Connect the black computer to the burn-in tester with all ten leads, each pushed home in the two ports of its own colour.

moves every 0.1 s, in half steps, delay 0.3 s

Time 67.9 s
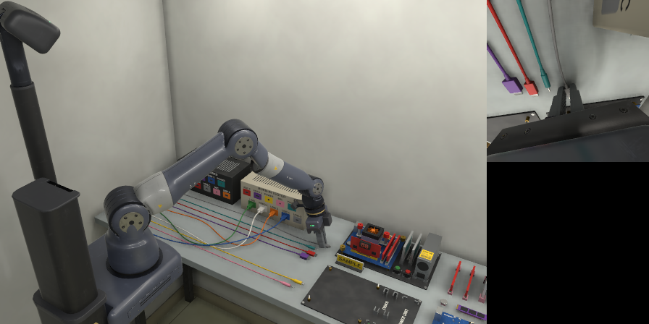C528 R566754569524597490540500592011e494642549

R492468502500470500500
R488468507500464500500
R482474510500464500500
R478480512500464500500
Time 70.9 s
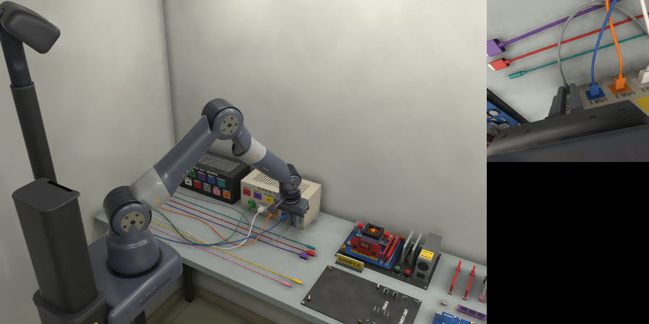C528 R542746588514597522416500554011e484626549

R508498513501500498500
R511498517
R514498519
R515500522
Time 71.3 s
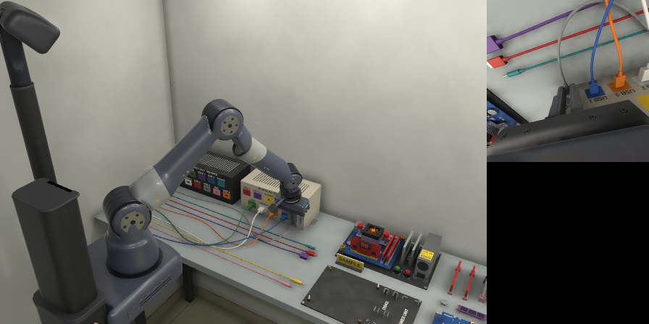C528 R543746589513597521416499554011e484627550

R512500518
R512500515
R508500510
R502500504
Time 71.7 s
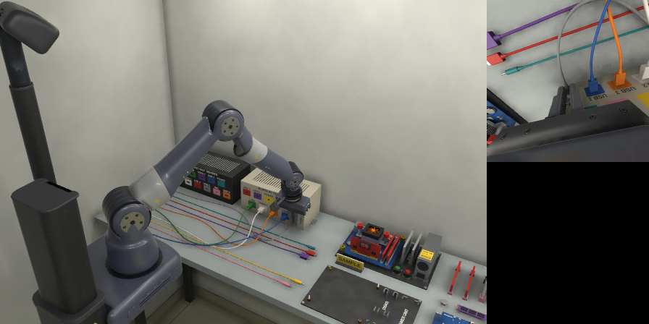C528 R543746590513597520416499554011e485628550

R500500500
R498498496
hold
hold
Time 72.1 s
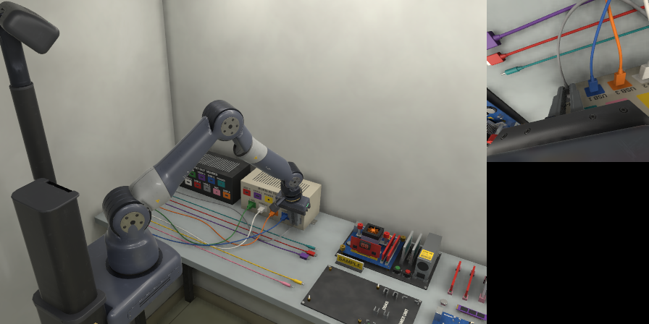C528 R543746590514597521416500554011e484627550

hold
hold
R497498498500500500510
R498498496500500500508
hold
